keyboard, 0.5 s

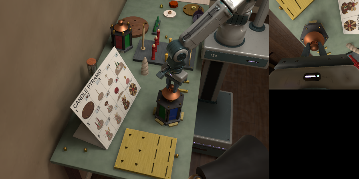R 165 938 816, 0 100 0, -72 0 69, 28. Base. Camera 1145, 0 76 65, 100 0 0

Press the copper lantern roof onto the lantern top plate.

> f9 x10
